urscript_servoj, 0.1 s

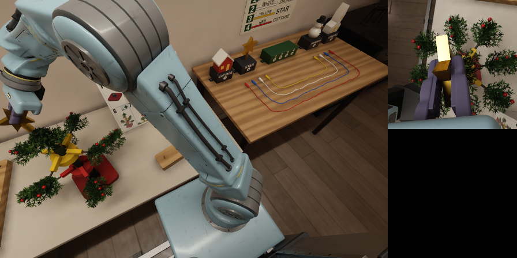R joints -42 27 -10 88 -103 -75 -80, 455 431 457, -20 69 -70, 95 30 2, 11. Torso joints 536. Base. Camera 3 152 810, 49 -25 -83, -46 -89 0
servoj([-0.7260, 0.4708, -0.1813, 1.5399, -1.7905, -1.3076, -1.3973])
rq_move(215)
set_torso([0.536])
set_base([0.000, 0.000, 0.0000])

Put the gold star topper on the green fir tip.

servoj([-0.7255, 0.4742, -0.1808, 1.5465, -1.7885, -1.3010, -1.4083])
rq_move(255)
set_base([0.000, 0.000, -0.0001])
